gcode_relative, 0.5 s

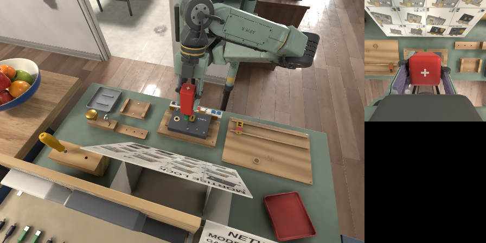R 568 12 226, 30 0 -95, 1 -100 0, 41. Base. Camera 931 109 687, -51 -17 -84, -28 96 -2

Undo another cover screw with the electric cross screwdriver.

G91 G1 X-1.8 Y0.6 Z-15.5 A0.0 B0.0 C0.0 S29.8
